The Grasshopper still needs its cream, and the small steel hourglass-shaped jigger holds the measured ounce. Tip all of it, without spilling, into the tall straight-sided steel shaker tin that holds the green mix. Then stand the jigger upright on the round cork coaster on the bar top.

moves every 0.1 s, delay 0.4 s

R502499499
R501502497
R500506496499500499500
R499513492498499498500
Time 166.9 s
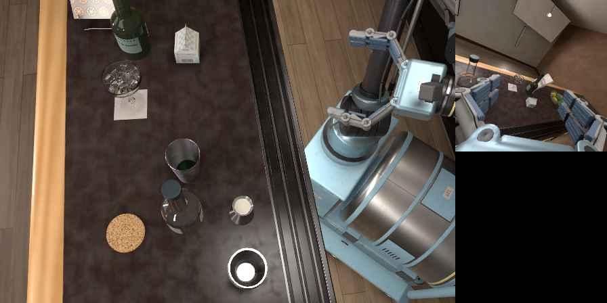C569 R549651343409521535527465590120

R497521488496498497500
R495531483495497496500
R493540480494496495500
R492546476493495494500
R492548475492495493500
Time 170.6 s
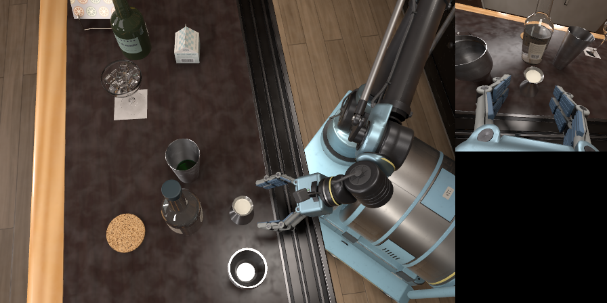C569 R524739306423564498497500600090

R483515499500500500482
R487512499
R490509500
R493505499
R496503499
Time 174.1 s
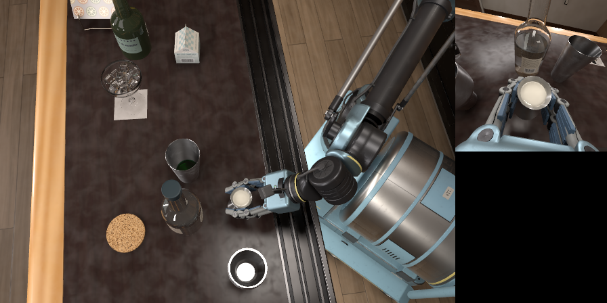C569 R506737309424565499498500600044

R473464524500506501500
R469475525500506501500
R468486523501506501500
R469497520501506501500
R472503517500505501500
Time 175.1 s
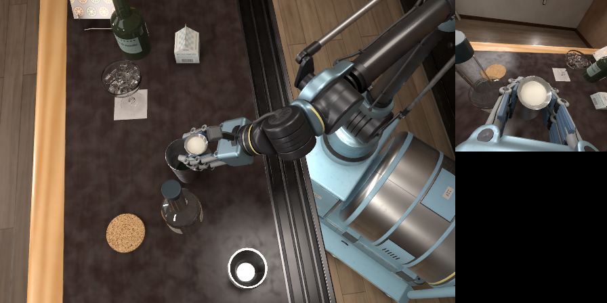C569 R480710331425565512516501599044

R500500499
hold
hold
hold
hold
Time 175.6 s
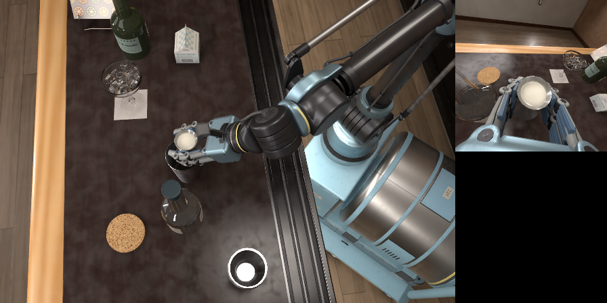C569 R476712334425564515519500598044

hold
R502499498499500498500
R503498498499501495500
R504498498498501491500
R505498498498500488500
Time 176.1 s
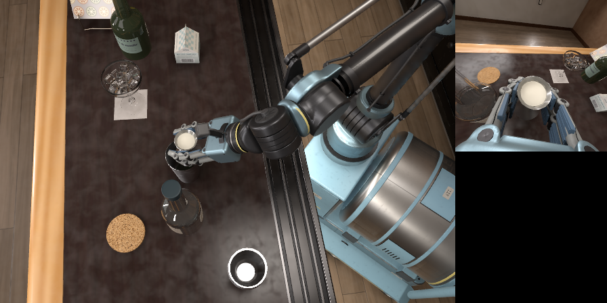C569 R475712334425564515519500598044

R506497498497500485500
R507497497496500483500
R507498497496500481500
R507498498496500481500
R505499498496500481500
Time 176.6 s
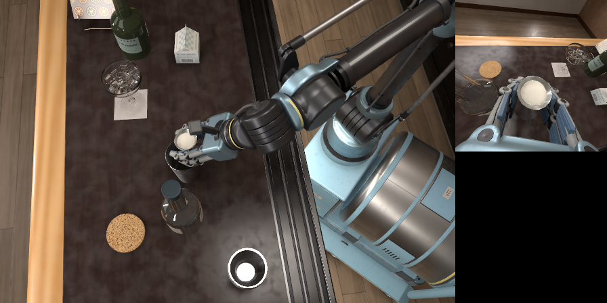C569 R477712334434574513519500598044

R506499498496500481500
R506499497496500481500
R507500497496500481500
R506501497496500480500
R506501498496500480500
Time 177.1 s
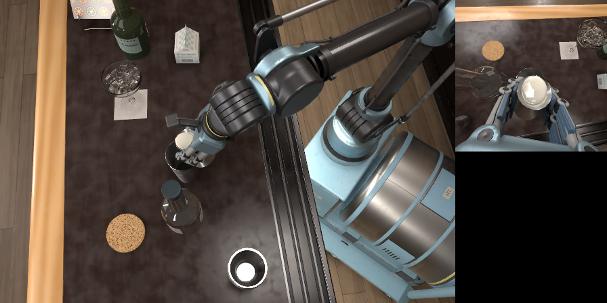C569 R480712333463592507519500598044

R504502498496500481500
R503502498496501481500
R501503498494502482500
R501504497492502483500
R500504497489504485500
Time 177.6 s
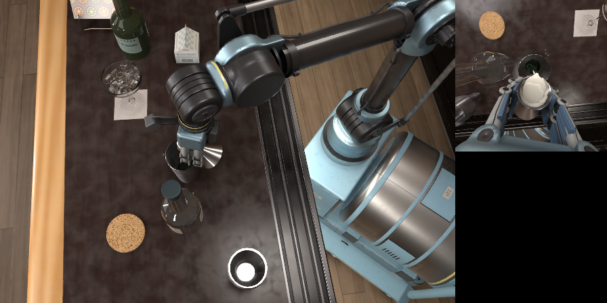C569 R483712332496600500519500598044

R498503496488505486500
R497502497486506487500
R496502497486507489500
R497500497485508490500
R497499496485508491500
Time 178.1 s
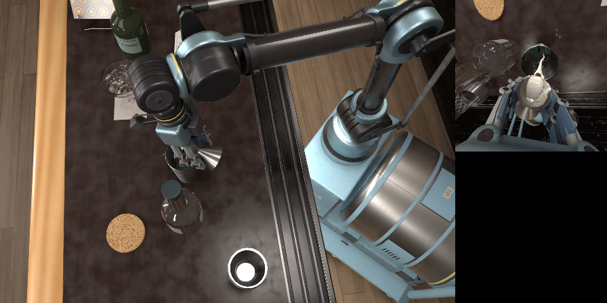C569 R483714331525596486525508597044

R498498497487507492500
R499498498489506494500
R499498499492505495500
R500499499495503497500
hold
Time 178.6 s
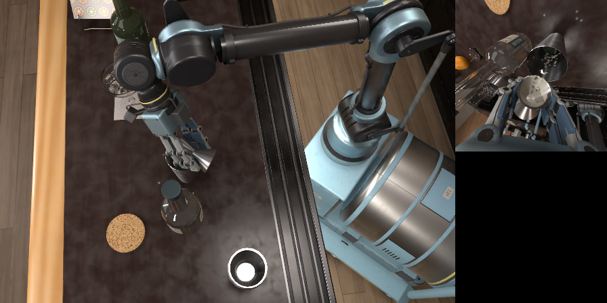C569 R481715330539582459540526588044

R501499499499500500500
hold
hold
hold
hold
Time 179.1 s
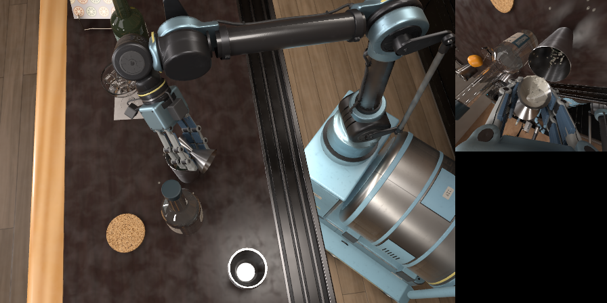C569 R480714329541575448546532583044

hold
hold
hold
hold
hold
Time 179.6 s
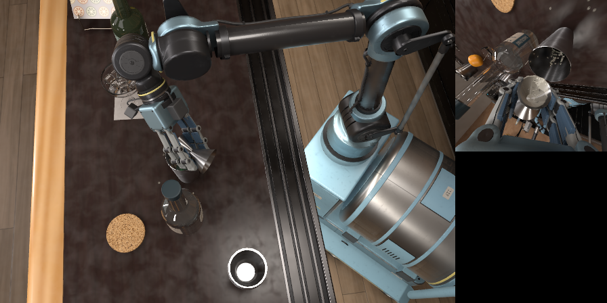C569 R480714329542575448546532583044

hold
R501499499502499501500
R502499499504498502500
R502499500507497504500
R503500501510495506500
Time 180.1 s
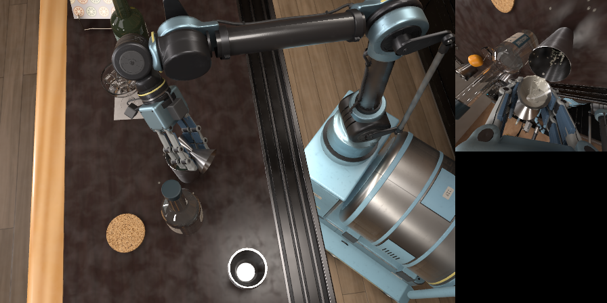C569 R480714329542575448546532583044

R504499501513494508500
R505498501514493510500
R504496501514493511500
R504495502514493512500
R504494502514494513500
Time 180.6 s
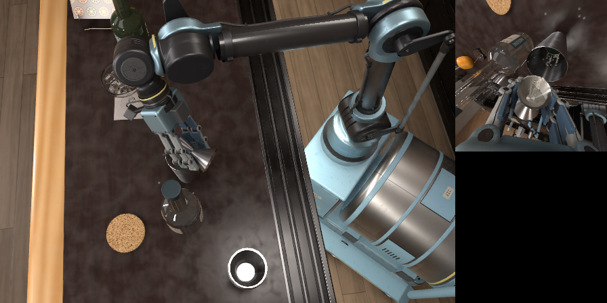C569 R481715330539583459539525588044

R504492502513495514500
R499490500512497515500
R493489499511499516500
R481489496509503517500
R469488492507507517500
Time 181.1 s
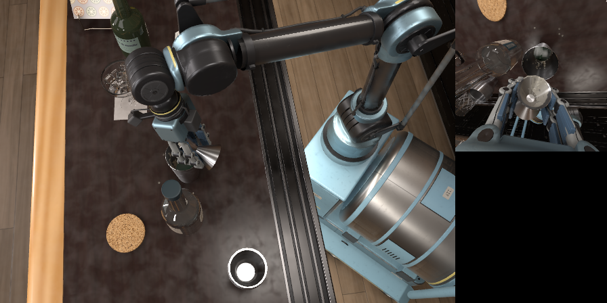C569 R482713332523596485525509596044

R458490487506510516500
R453491482506512515500
R452494477506514513500
R454496471506515513500
R458500465506515512500
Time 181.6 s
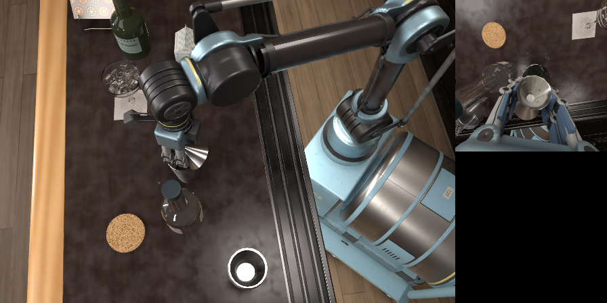C569 R473707330494600501528500596044

R464503459506515512500
R469507455507515511500
R474509454507515511500
R478514454508514511500
R483518457509514510500
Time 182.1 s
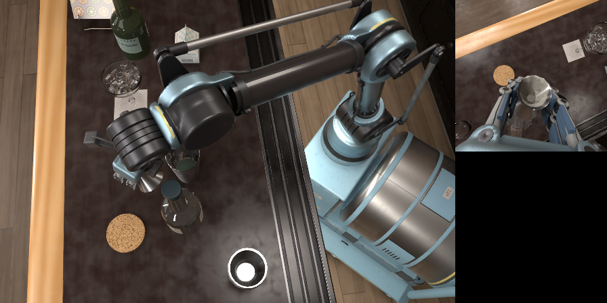C569 R450705315474595516551499586044

R488523463511513510500
R491528473512512510500
R495534487512510511500
R497539500513509510500
R500542508511506508500
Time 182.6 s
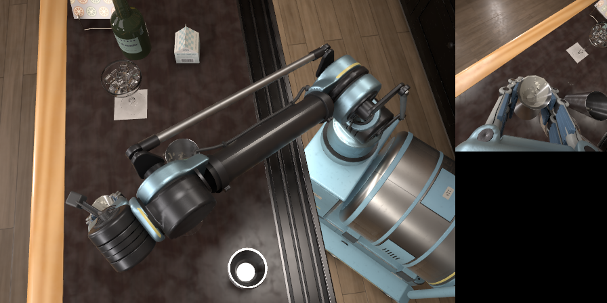C569 R438712293464585537571500570044

R501543510509504506500
R502537509505502503500
R501529505503502501500
R501519502501501500500
R501512500
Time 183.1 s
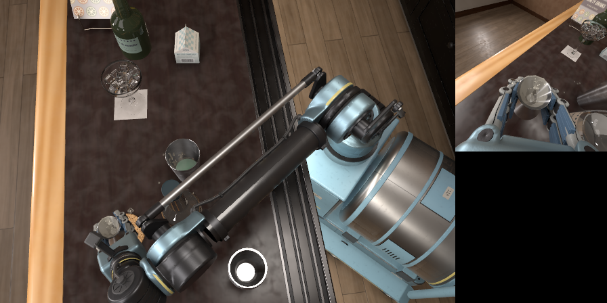C569 R436732290457568559581500559044

hold
R501501499
hold
hold
hold
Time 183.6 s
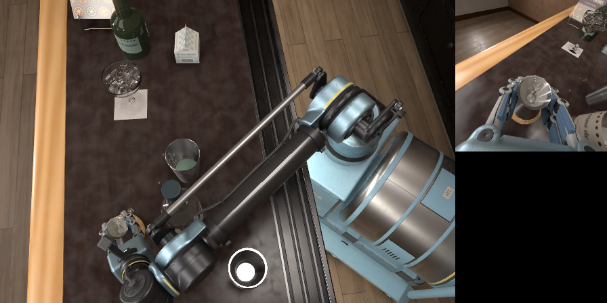C569 R436744292456564563582500557044

hold
hold
hold
hold
hold
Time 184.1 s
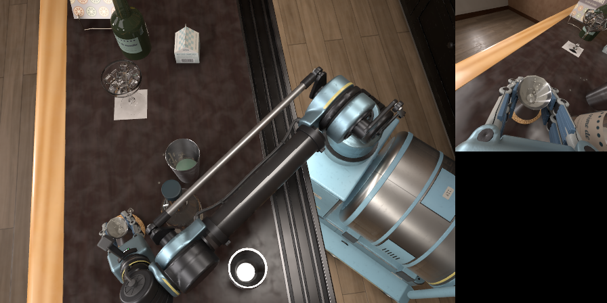C569 R436744292456564563582500557044

R501502499
R501506499
R501510499
R501511499
R501510499
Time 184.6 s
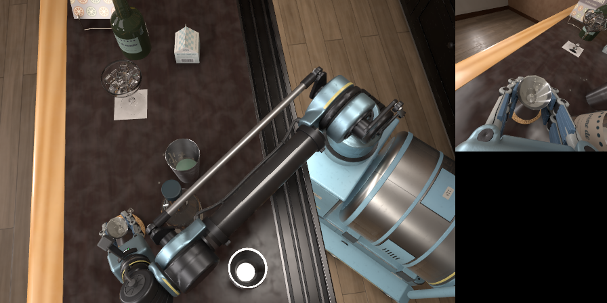C569 R436744292456564563582500557044

R501508499
R501505499
R501503499
hold
hold
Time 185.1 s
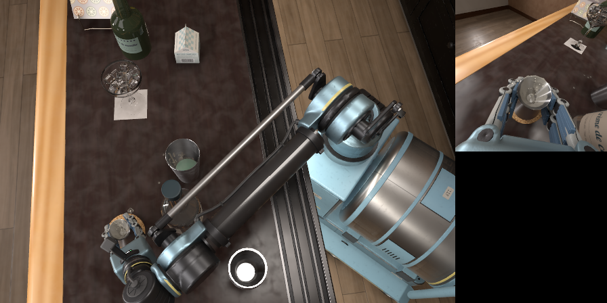C569 R436749292456564563582500557044

hold
hold
R501501499500500500535
hold
hold
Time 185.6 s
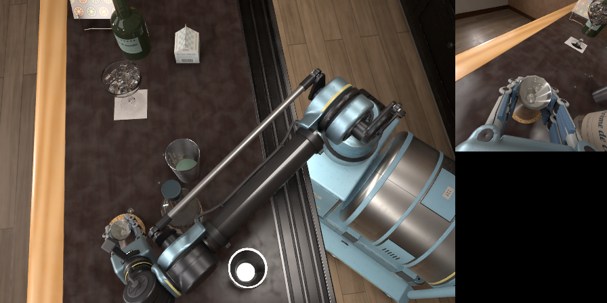C569 R436750292456564563582500557044

hold
hold
hold
R502497498
R503495496
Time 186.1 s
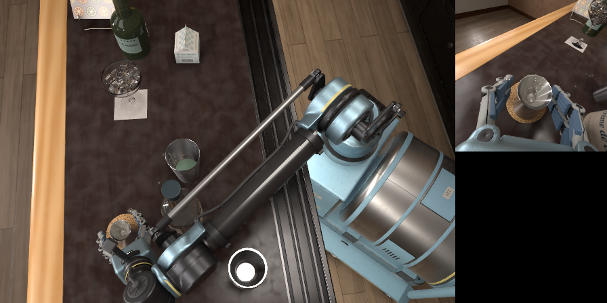C569 R436751292456564563582500557082

R506491492
R509486487
R513478482
R515471479
R516465477
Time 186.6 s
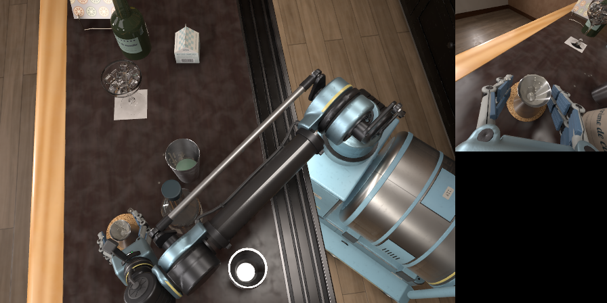C569 R437750291456564563582500557082

R514462479
R512464482
R510469487
R507477491
R504485494
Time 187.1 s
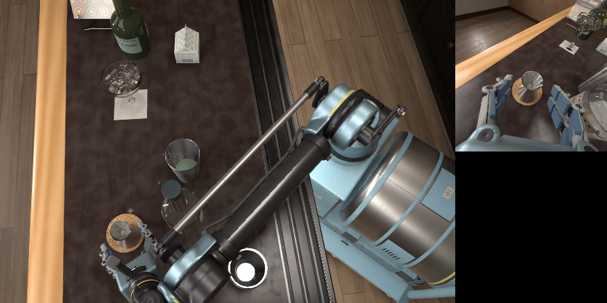C569 R443736282456564563582500557082

R502492497
R501496499
hold
hold
hold
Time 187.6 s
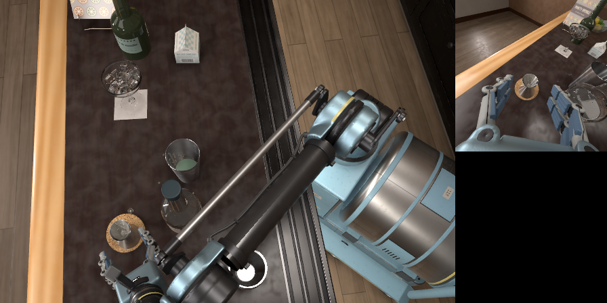C569 R447724276456564563582500557082

hold
hold
hold
hold
hold
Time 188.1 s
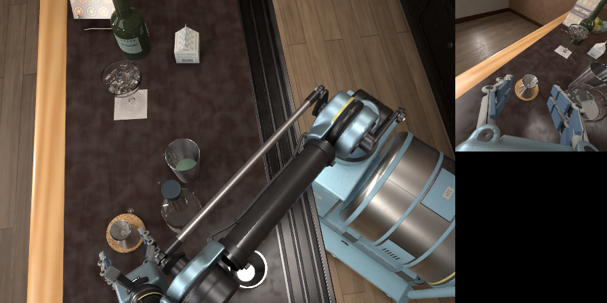C569 R447723277456564563582500557082

hold
hold
hold
hold
hold
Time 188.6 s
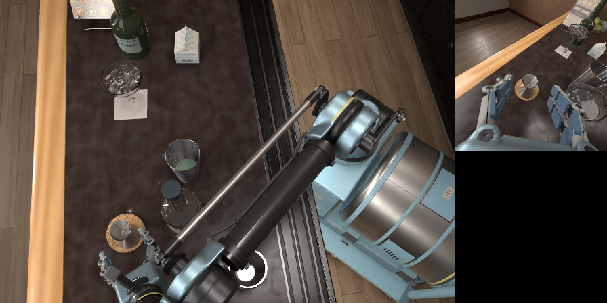C569 R447723277456564563582500557082

hold
hold
hold
hold
hold
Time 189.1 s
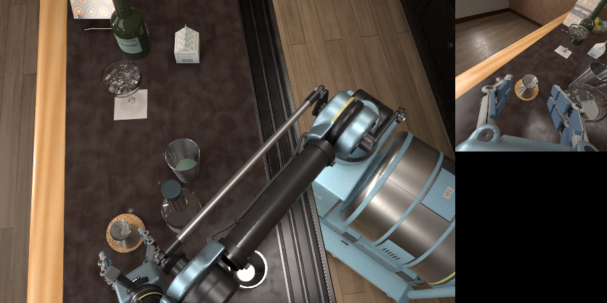C569 R447723277456564563582500557082

done
